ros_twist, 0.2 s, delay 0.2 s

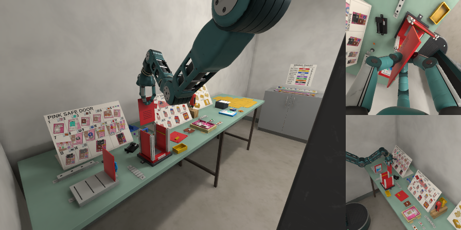R 636 -99 322, 0 1 -100, -99 -14 0, 0, tips 0 -11 153, 6 3 152, -7 4 151. Base. Camera -96 319 559, 72 -60 -35, -63 -77 1

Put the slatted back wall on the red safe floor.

twist: {linear: {x: 0.000, y: 0.000, z: 0.000}, angular: {x: 0.00, y: 0.00, z: 0.00}}
gripper: {position: 0.000}
thumb: {thumb_x: 0.000, thumb_y: 0.000, thumb_z: 0.000}
index: {index_x: 0.005, index_y: 0.000, index_z: 0.001}
middle: {middle_x: 0.000, middle_y: 0.005, middle_z: 0.005}
cmd_vel: {linear: {x: 0.000, y: 0.000}, angular: {z: 0.00}}
